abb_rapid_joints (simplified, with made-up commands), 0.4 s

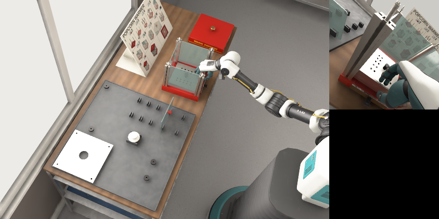R joints 37 32 71 35 -69 -12, 601 -471 86, 5 -1 -100, 100 2 5, 20, tips 15 29 124, 24 64 125, 7 64 125, -10 40 66, -21 39 60. Torso joints 342. Base. Camera 531 684 1583, 11 -51 -86, -94 -34 8
MoveAbsJ [36.9,31.8,71.0,34.5,-68.7,-12.2], v10, fine, tool0;
g_MoveTo 20.1;
Set_thumb [14.8,29.3,124.0];
Set_index [24.2,64.4,125.4];
Set_middle [6.6,64.5,125.2];
Set_ring [-9.8,40.0,65.7];
Set_little [-21.0,38.8,59.5];
Set_torso [342.0];
Set_base [0.0,0.0,0.0];

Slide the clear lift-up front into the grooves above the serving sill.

MoveAbsJ [39.5,33.5,75.4,35.0,-75.2,-9.8], v150, fine, tool0;
g_MoveTo 20.0;
Set_thumb [14.6,29.4,123.9];
Set_index [24.2,64.5,125.4];
Set_middle [6.7,65.4,125.4];
Set_ring [-9.8,39.9,65.2];
Set_little [-20.7,38.8,59.7];
